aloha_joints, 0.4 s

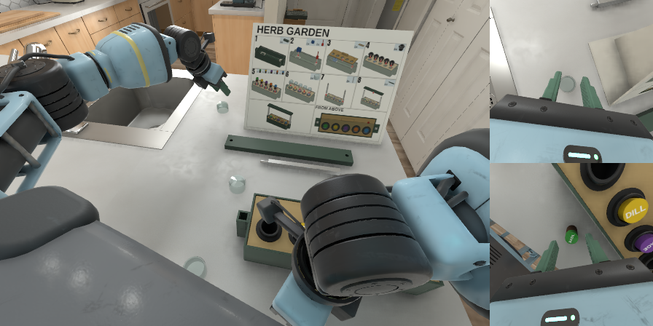R joints 126 12 -95 131 98 -80 41, 268 -7 981, -1 2 -100, 97 -24 -1, 52. L joints 113 45 -90 60 89 -54 1, 734 392 995, 57 -14 -81, -24 -97 0, 38. Torso joints 432. Base. Head 26 47. Camera 172 35 1341, 61 30 -73, 43 -90 0
[1.980, 0.793, -1.563, 1.046, 1.556, -0.948, 0.016, 0.34, 2.206, 0.217, -1.656, 2.278, 1.708, -1.388, 0.708, 0.47, 0.432, 0.000, 0.000, 0.000, 0.449, 0.820]

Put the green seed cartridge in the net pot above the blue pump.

[1.980, 0.794, -1.563, 1.048, 1.555, -0.948, 0.018, 0.34, 2.179, 0.211, -1.689, 2.280, 1.661, -1.373, 0.717, 0.48, 0.432, 0.000, 0.000, 0.000, 0.446, 0.819]
